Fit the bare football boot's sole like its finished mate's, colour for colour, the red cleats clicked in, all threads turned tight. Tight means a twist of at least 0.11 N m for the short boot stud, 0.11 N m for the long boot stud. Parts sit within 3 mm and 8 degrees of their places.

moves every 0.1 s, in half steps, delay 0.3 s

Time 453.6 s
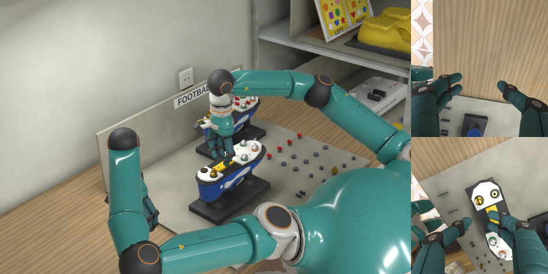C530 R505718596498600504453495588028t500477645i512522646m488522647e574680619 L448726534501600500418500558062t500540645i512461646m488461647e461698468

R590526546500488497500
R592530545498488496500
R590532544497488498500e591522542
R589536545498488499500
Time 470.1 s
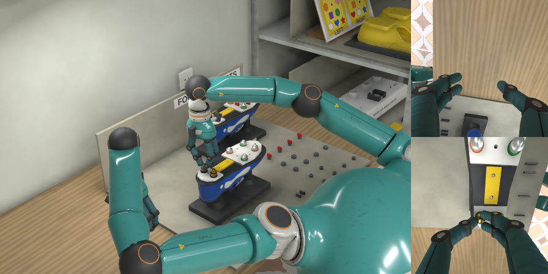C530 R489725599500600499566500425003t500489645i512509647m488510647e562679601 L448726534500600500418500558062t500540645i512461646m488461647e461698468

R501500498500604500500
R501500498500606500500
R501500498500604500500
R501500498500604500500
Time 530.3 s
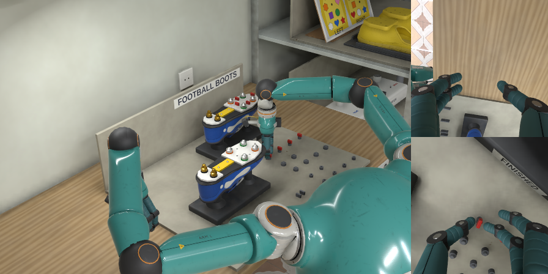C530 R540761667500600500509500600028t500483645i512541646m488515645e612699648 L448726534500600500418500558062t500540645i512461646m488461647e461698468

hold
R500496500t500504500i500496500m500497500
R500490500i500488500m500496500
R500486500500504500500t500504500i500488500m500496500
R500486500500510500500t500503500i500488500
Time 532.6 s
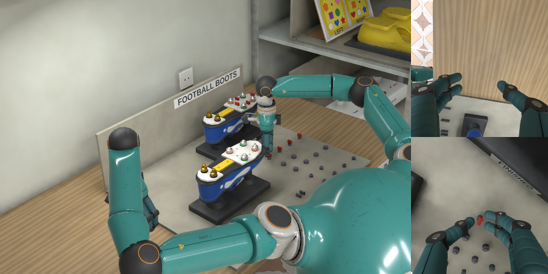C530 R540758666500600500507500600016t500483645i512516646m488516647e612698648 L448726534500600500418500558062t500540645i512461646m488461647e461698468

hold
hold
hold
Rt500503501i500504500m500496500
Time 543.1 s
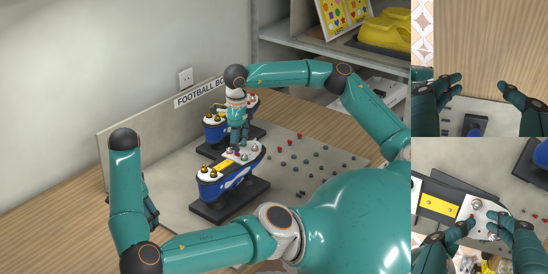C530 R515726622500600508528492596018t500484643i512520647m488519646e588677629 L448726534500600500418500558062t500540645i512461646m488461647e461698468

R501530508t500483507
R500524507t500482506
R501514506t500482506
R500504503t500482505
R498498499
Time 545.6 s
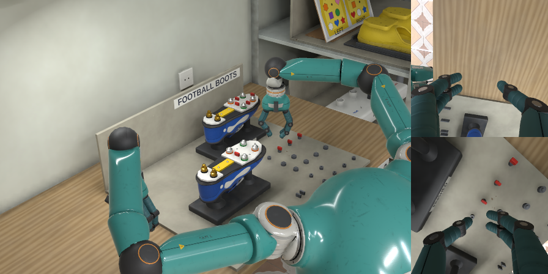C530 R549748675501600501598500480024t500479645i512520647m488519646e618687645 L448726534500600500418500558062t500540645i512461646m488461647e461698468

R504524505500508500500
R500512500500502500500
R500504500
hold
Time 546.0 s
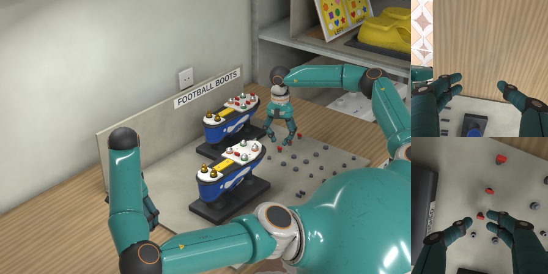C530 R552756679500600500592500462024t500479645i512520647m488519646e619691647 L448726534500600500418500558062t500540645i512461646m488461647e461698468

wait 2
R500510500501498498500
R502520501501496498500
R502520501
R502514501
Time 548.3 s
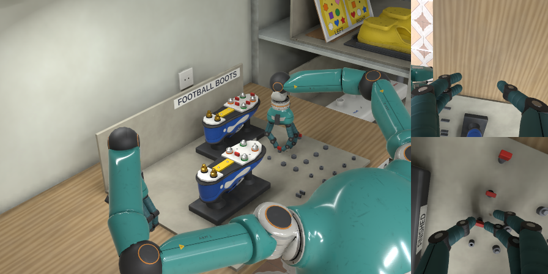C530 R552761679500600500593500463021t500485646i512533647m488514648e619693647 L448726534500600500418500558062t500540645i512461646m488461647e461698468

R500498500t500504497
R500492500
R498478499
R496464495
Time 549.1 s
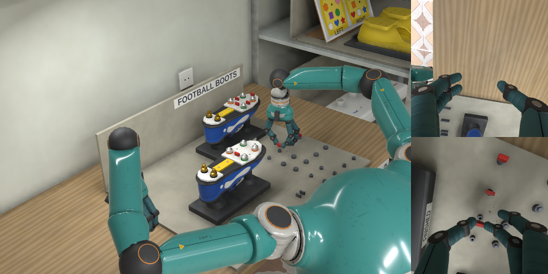C530 R552756679500600500593500463024t500486645i512540647m488514648e619691647 L448726534500600500418500558062t500540645i512461646m488461647e461698468

R463436429
R463440426500502500500
R464444425e477462477
R461446422e471464475
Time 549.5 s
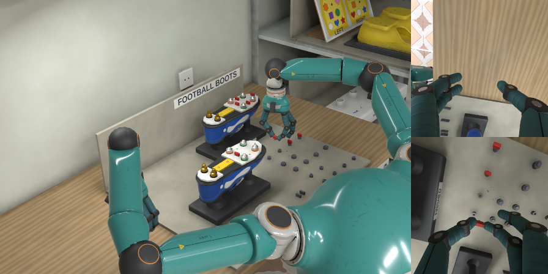C530 R545741666500600501593500463024t500486645i512540647m488514648e616682643 L448726534500600500418500558062t500540645i512461646m488461647e461698468

R459448421e467468475
R459452421e463470472
R459458418497502500500e462470471
R457464417
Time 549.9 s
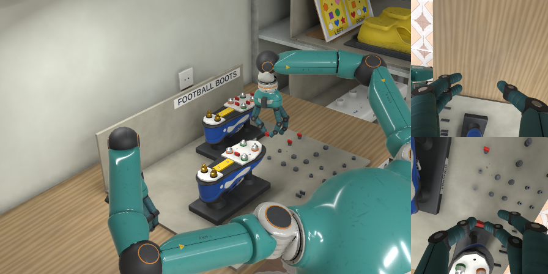C530 R537728649500600501593500462024t500486645i512540647m488514648e610675638 L448726534500600500418500558062t500540645i512461646m488461647e461698468

R459478421
R465496431500502500500
R473512449
R484526468
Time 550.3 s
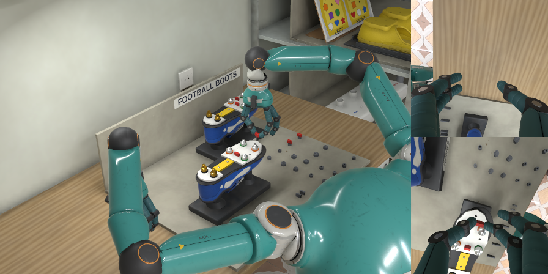C530 R528720631500600500592500462024t500486645i512540647m488514648e602669631 L448726534500600500418500558062t500540645i512461646m488461647e461698468

R492528484
R496522495
R498512499
hold
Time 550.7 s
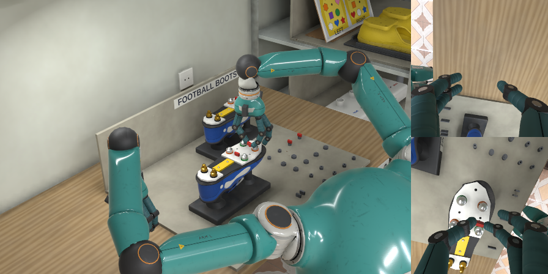C530 R524722622500600500592500461024t500486645i512540647m488514648e598669630 L448726534500600500418500558062t500540645i512461646m488461647e461698468

hold
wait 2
R503506502493500500500
R505510504488500499500
R503510502491500498500
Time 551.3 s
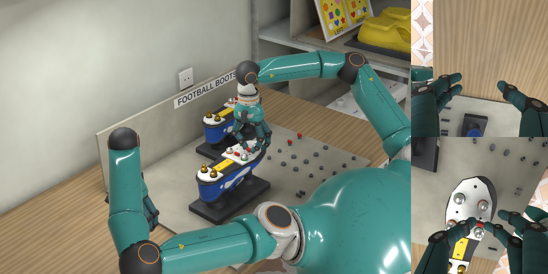C530 R523725621500600500592500461024t500486645i512540647m488514648e597670630 L448726534500600500418500558062t500540645i512461646m488461647e461698468

R500506500
R500504500
R500504500
R500504500
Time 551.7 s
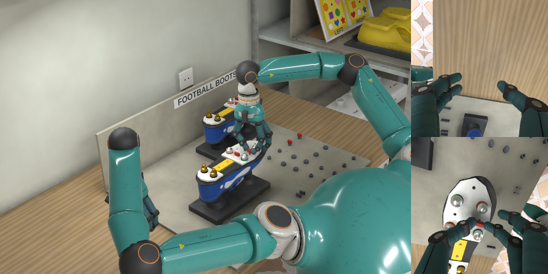C530 R524727621501600494592497461024t500486645i512540647m488514648e598672632 L448726534500600500418500558062t500540645i512461646m488461647e461698468

hold
hold
hold
Rt500497499m500503499
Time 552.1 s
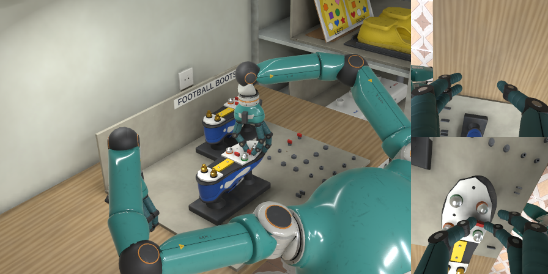C530 R524728621501600494592497461024t500486645i512540647m488514648e598672632 L448726534500600500418500558062t500540645i512461646m488461647e461698468

hold
Rt500497499
Rt500495500m500505501
Rt500495501m500504500
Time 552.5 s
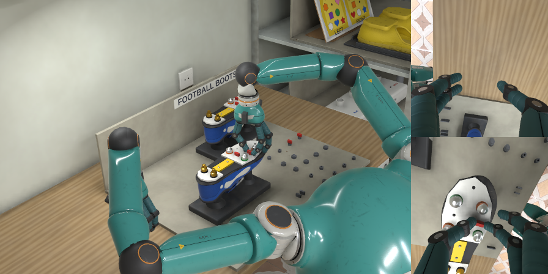C530 R524728621501600494592497461025t500486645i512540647m488515648e598672632 L448726534500600500418500558062t500540645i512461646m488461647e461698468

hold
Rt500498501
Rm500501500
Rt500499501
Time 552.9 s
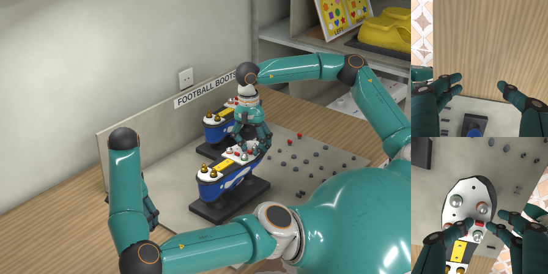C530 R524728621501600494592497461034t500479644i512540647m488520647e598672632 L448726534500600500418500558062t500540645i512461646m488461647e461698468

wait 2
R500492500t500501500i500492500m500500499
R500484500i500488500
R501480498i500488500
R502480497i500487499
R506486495501500496500t500504499i500497499m500498500
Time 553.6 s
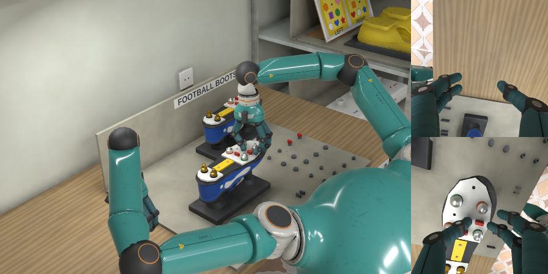C530 R524726621501600494592497461032t500478646i512534647m488520646e598672632 L448726534500600500418500558062t500540645i512461646m488461647e461698468

R513494490502500491500t500514495i500492497m500489497
R517500485502500491500t500501500i500498500m500501500
R518502483502500491500t500495501i500496501m500503501
R511504488502500494500
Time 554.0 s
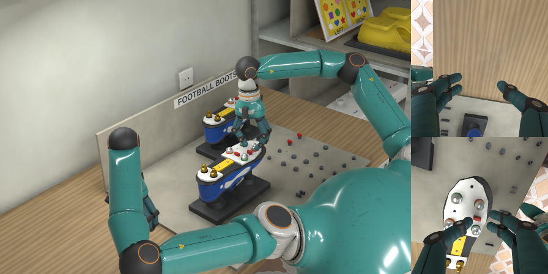C530 R525723620504600495592494461020t500484644i512524646m488517646e597670630 L448726534500600500418500558062t500540645i512461646m488461647e461698468

R504506495t500496501
R500508500
R500510500
R500512500e500498497
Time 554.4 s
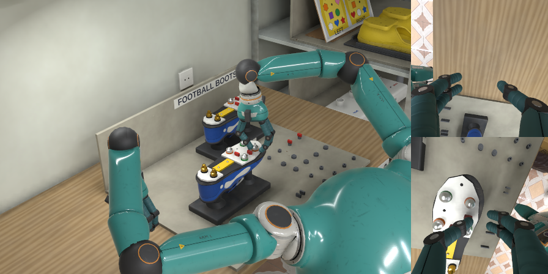C530 R528724617508600496591491461024t500479645i512521647m488520646e597670630 L448726534500600500418500558062t500540645i512461646m488461647e461698468

R502518501
R502522501500498497500t500498501
R503526500t500497502
R503530500
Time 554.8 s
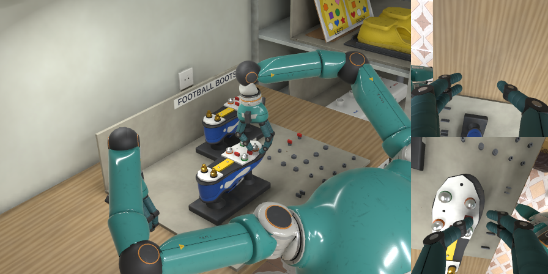C530 R528725617507600496592492461022t500481644i512520647m488520646e598669630 L448726534500600500418500558062t500540645i512461646m488461647e461698468

R503534500t500495503
R504536501t500494504
R506536499t500492504
R506536499t500491505
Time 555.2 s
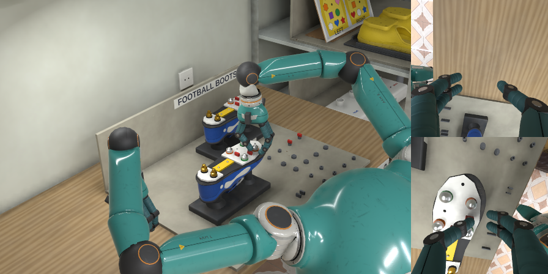C530 R527725617506600497592493461020t500483643i512520647m488520646e598669630 L448726534500600500418500558062t500540645i512461646m488461647e461698468

Rt500490505
Rt500489506
Rt500488506
Rt500487506
R506530499
R506522499t500486506
R504512501t500486505
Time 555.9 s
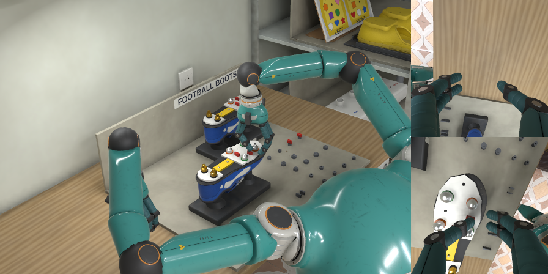C530 R527726618505600498592494461020t500483644i512520647m488520646e598669630 L448726534500600500418500558062t500540645i512461646m488461647e461698468

R503504500
R500498500t500488503
R499490502
R499480502t500494501
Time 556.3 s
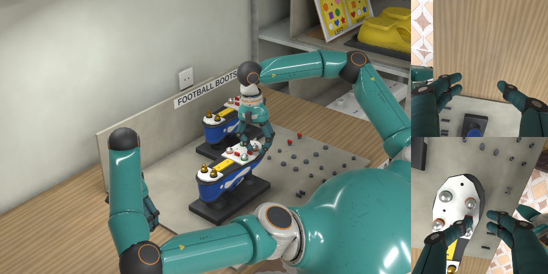C530 R528725617507600497592492461024t500479646i512520647m488520646e598669629 L448726534500600500418500558062t500540645i512461646m488461647e461698468

R500472503t500504498
R509478517t500509497
R519490537t500509497
R530508563500500503500
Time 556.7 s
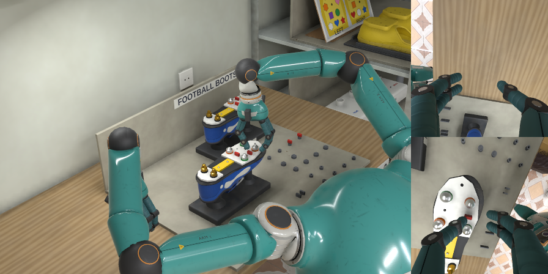C530 R528722618509600496592490461035t500468649i512520647m488520646e597669629 L448726534500600500418500558062t500540645i512461646m488461647e461698468

R536522578t500503499
R541532584500500503500
R542536587e547520528
R542540587503500502500
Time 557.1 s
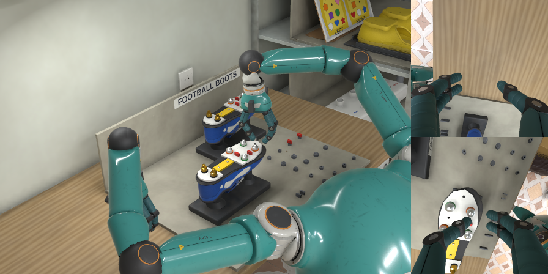C530 R532720625508600496592491461025t500478646i512520647m488520646e602669631 L448726534500600500418500558062t500540645i512461646m488461647e461698468

R542542587503500502500
R543544586500500503500
R541544584502500504500
R541546584
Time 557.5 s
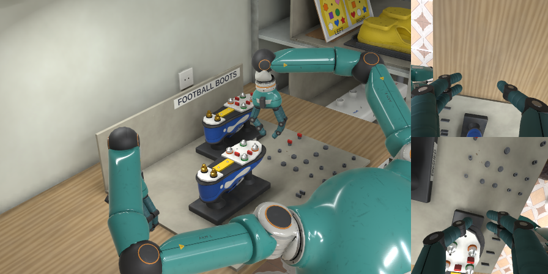C530 R542729647506600497592494461024t500479645i512520647m488520646e614676639 L448726534500600500418500558062t500540645i512461646m488461647e461698468

R541548584502500501500
R540550583502500504500
R539550580
R535548572503500502500e513524510
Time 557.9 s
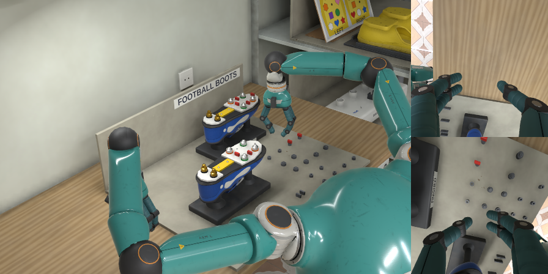C530 R550737663504600498592496461024t500479645i512520647m488520646e619681643 L448726534500600500418500558062t500540645i512461646m488461647e461698468

R530546563
R522540550502500501500
R516534538500498503500
R510526523
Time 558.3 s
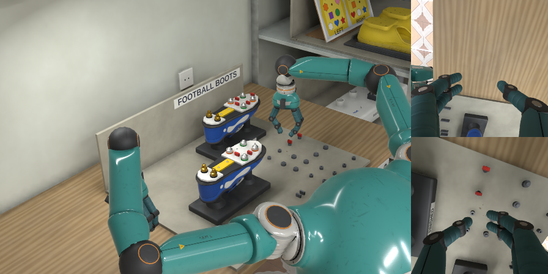C530 R559749682501600499592499461024t500479645i512520647m488520646e624689647 L448726534500600500418500558062t500540645i512461646m488461647e461698468

R506518512502500501500
R502508504
R502504501
hold
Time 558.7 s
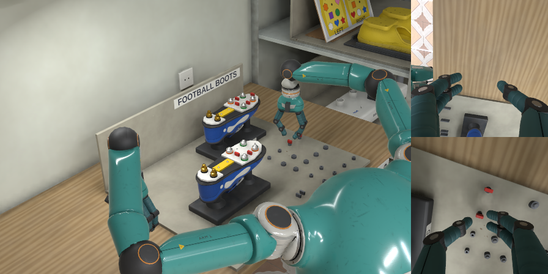C530 R562756689500600499593500462024t500479645i512520647m488520646e624693648 L448726534500600500418500558062t500540645i512461646m488461647e461698468

R500500500
hold
hold
R498510499500498500500
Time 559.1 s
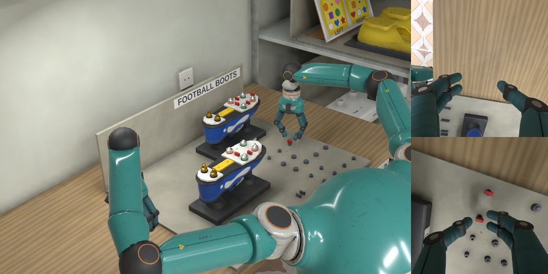C530 R562757690500600500592500462024t500479645i512520647m488520646e624693648 L448726534500600500418500558062t500540645i512461646m488461647e461698468

R498520499
R500520500498498499500
R500514500
hold
R500504500
hold
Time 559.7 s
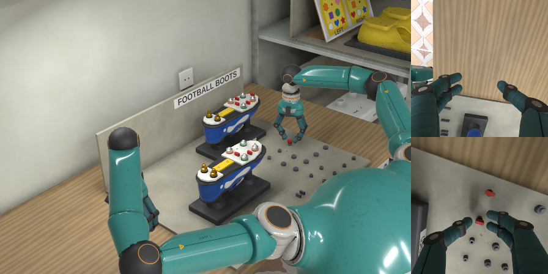C530 R562760690500600500593500463024t500479645i512520647m488520646e624695648 L448726534500600500418500558062t500540645i512461646m488461647e461698468

hold
hold
Rt500504500i500505500m500497500
hold
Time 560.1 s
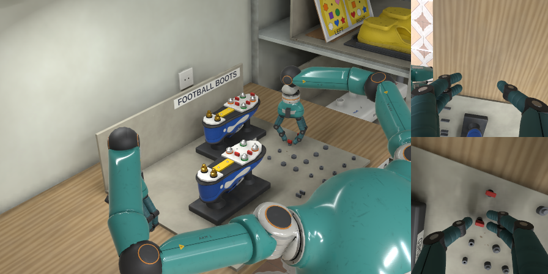C530 R562761690500600499593500463024t500479645i512520647m488520646e624695648 L448726534500600500418500558062t500540645i512461646m488461647e461698468

Rt500504500i500505500
Rt500504500i500505500m500497500
Ri500505500
Ri500505500m500497500
Rt500501500i500505500m500497500
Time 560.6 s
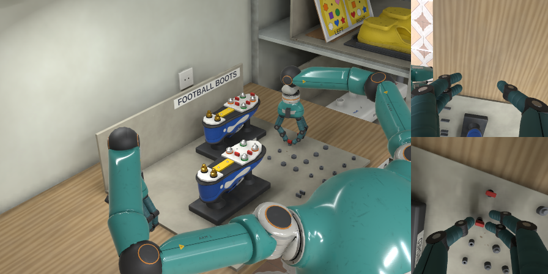C530 R562761690500600499593500463021t500484645i512526647m488517646e624695648 L448726534500600500418500558062t500540645i512461646m488461647e461698468

Rt500502500i500505500
Rt500503500i500505500m500497501
Rt500504499i500505500
Ri500505500m500497500
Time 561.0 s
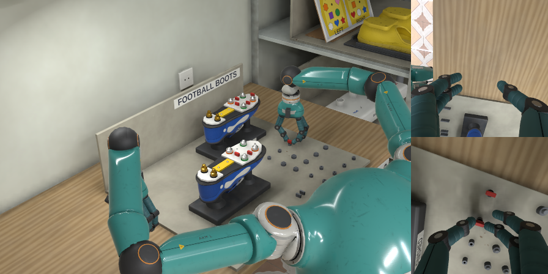C530 R562761690500600499593500463021t500485646i512531647m488515647e624695648 L448726534500600500418500558062t500540645i512461646m488461647e461698468

Ri500505500m500494499
Ri500505500m500493498
R500498500
R500492500
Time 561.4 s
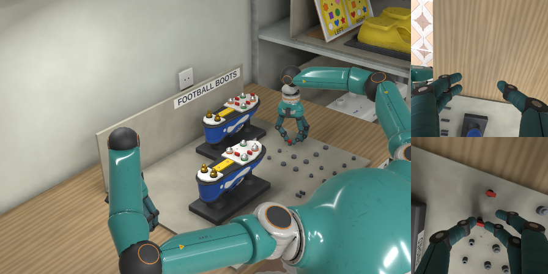C530 R562761690500600499593500463023t500486646i512538647m488515648e624695648 L448726534500600500418500558062t500540645i512461646m488461647e461698468

R498480499
R496468495
R487460480
R477456465
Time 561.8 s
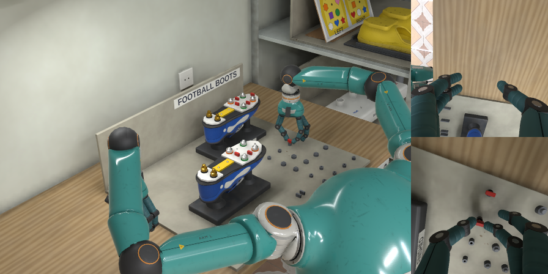C530 R562759690500600499593500463024t500486646i512541647m488514648e624694648 L448726534500600500418500558062t500540645i512461646m488461647e461698468

R464448445
R455440430500502500500
R451440425e481458483
R450442424
